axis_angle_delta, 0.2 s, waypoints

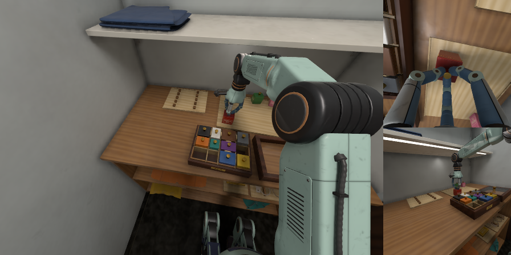R 584 98 80, 0 0 -100, 92 -38 0, 9, tips 0 -12 146, 11 6 146, -11 6 146. Base. Camera 66 222 560, 62 10 -78, 16 -99 0

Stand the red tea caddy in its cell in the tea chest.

position: -1.4 0.0 0.8; gripper: 0.0; thumb: 0.0 1.0 -0.5; index: -1.1 -0.7 -0.7; middle: 1.2 -0.7 -0.7
base: 0.0 0.0 0.0
